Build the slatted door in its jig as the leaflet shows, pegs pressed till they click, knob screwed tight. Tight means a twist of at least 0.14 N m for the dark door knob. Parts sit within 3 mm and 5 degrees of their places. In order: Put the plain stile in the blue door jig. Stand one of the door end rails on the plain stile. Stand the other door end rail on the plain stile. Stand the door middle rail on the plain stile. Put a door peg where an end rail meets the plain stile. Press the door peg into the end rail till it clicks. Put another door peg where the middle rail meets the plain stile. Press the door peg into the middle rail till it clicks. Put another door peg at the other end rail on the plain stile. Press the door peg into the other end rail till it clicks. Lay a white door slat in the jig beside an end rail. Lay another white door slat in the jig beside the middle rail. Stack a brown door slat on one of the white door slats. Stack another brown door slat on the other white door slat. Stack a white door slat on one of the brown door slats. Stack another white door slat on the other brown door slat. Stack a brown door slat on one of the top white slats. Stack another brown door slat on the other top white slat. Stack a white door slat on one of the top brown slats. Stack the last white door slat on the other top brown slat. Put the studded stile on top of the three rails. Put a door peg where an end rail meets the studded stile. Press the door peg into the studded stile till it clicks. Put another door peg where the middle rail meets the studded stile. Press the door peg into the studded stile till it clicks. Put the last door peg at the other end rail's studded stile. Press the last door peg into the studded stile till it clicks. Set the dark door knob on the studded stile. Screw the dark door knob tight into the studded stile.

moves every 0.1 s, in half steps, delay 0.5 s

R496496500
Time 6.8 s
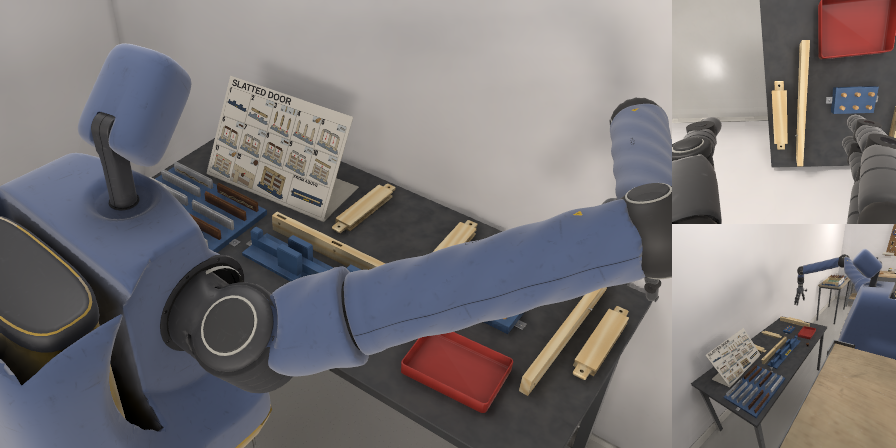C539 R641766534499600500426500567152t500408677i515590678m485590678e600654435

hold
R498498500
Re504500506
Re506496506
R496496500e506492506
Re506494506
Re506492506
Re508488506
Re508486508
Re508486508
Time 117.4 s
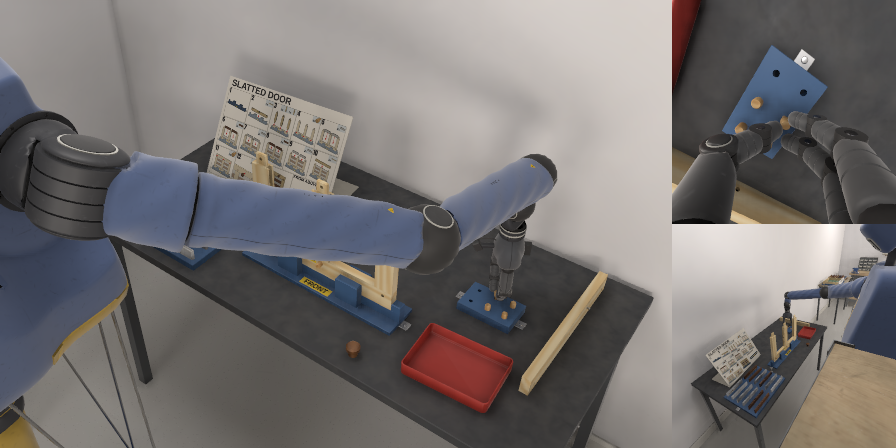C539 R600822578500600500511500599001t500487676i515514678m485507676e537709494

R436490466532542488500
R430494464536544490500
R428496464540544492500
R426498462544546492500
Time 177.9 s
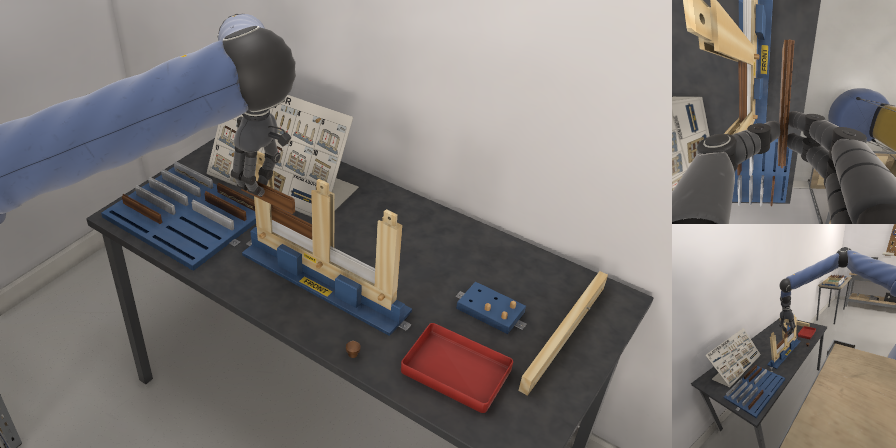C539 R462755594496600495442494418004t500485676i515512678m485513678e470630494

R580480478
R558504484
R528526490
R508528496
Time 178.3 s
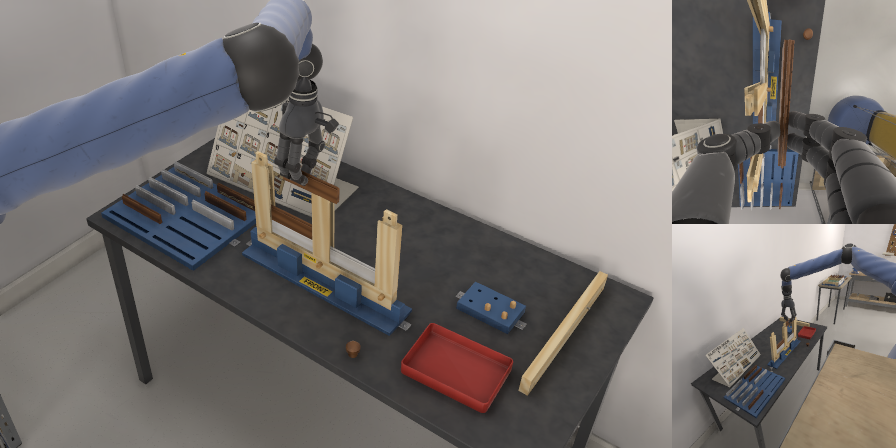C539 R484744589496600494441493420004t500485676i515512678m485513678e470626490

R496518498
hold
R496496500500500498500
hold
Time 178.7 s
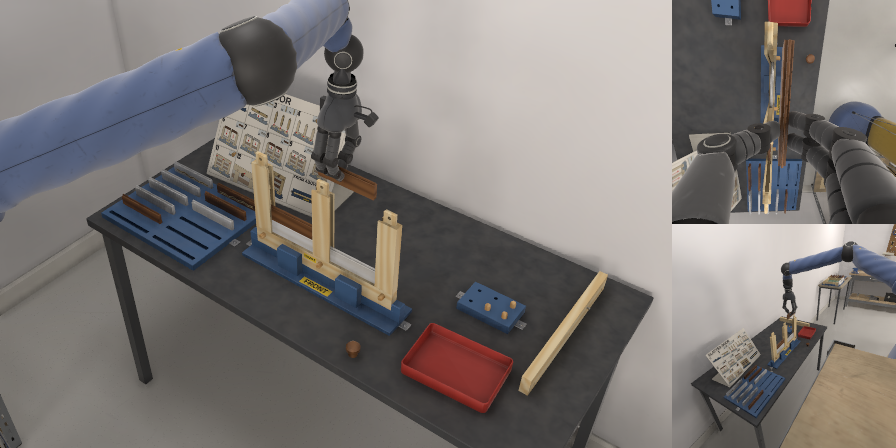C539 R503740584495600494440492420004t500485676i515512678m485513678e470625489

R498498502
R506504512498502498500
R512510522496502496500
R510522524496500494500
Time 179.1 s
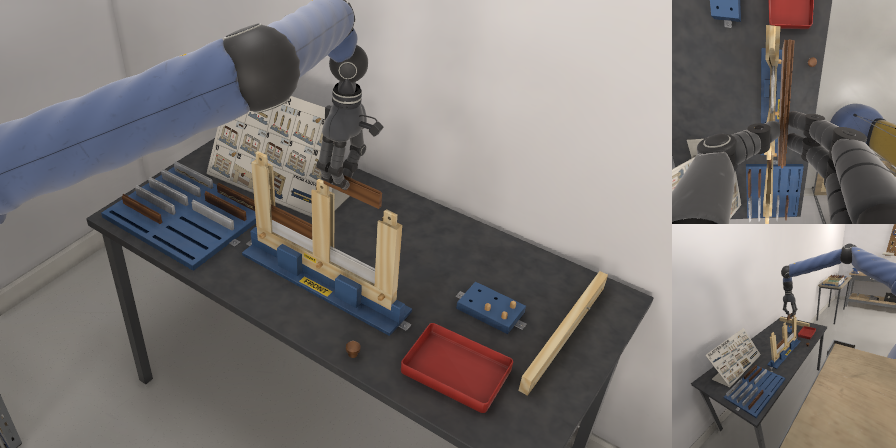C539 R504744584496600493440492420004t500485676i515512678m485513678e470627489

R504532514496500494500
R498536504496500494500
R496532500
R496522498
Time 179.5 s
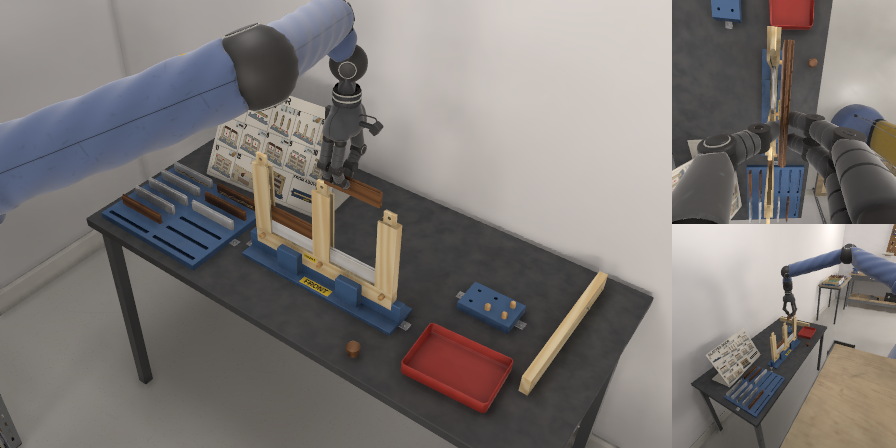C539 R505744585497600493440492421004t500485676i515512678m485513678e470627491

R498514498
R496508500
R492506502
R494506500504500502500
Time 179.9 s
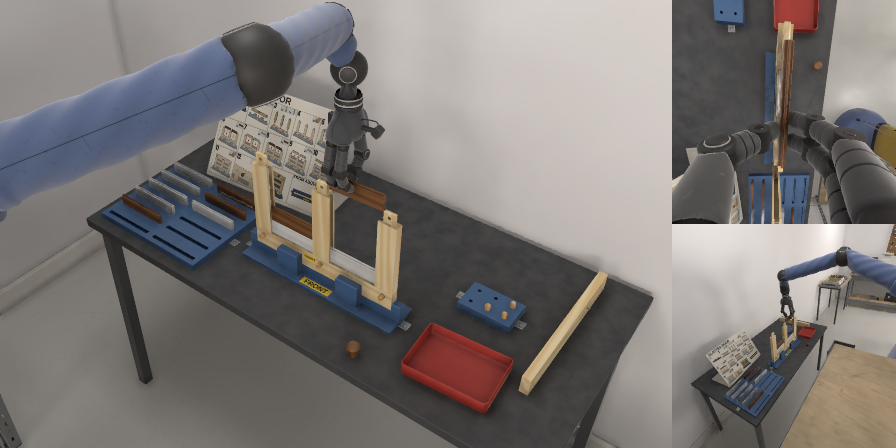C539 R506752588500599489439492421004t500485676i515512678m485513678e468632499

R498506498506500506500
R502502496506500506500
hold
R496496500
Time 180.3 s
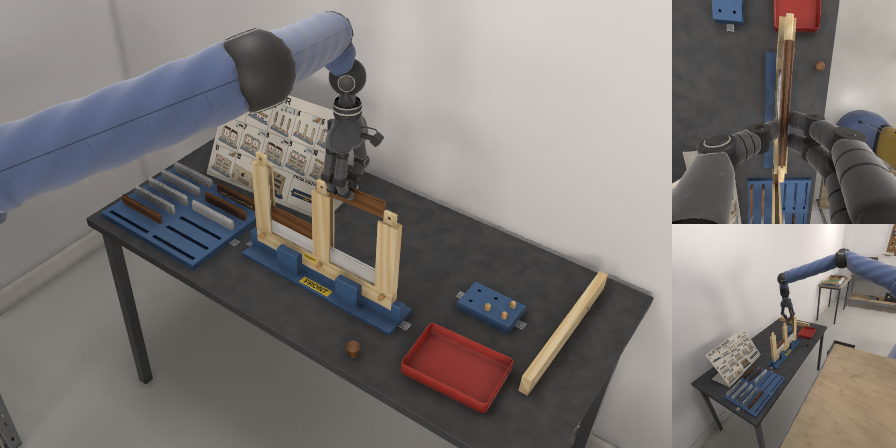C539 R506755588501599489439492421004t500485676i515512678m485513678e469633499

hold
hold
hold
hold
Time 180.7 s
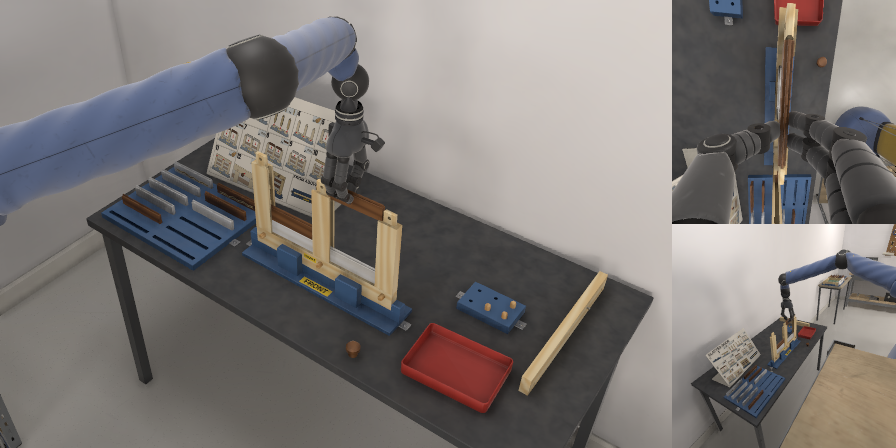C539 R507757588497600493439493421004t500485676i515512678m485513678e470635497

R496496498
hold
hold
hold
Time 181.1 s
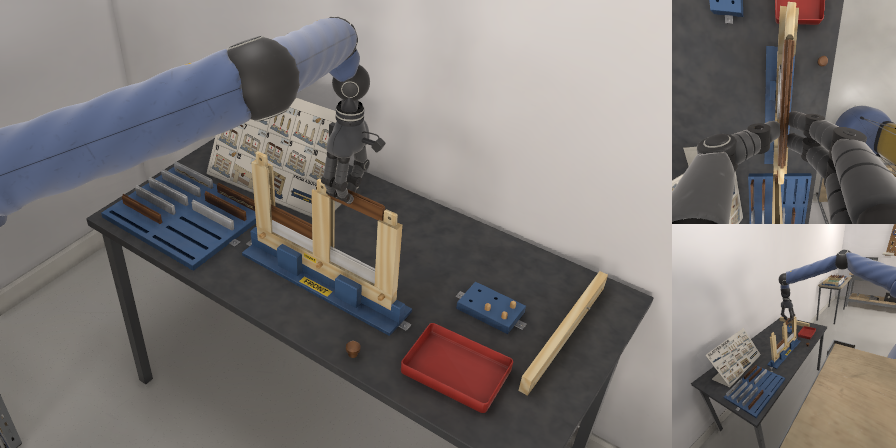C539 R506757588497600493440493421004t500485676i515512678m485513678e470635497

R498516498500500502500
R500540496e500530518
R500568498e500542520
R498580500
R496590498
R496590500
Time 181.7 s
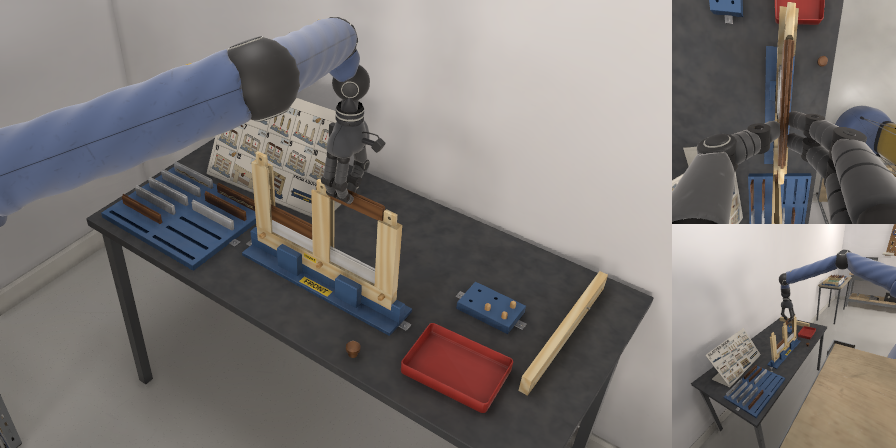C539 R506757588497600493440493421004t500485676i515512678m485513678e470636497

R496584500e502576516
R496572498e504574508
R498552498
R496536498
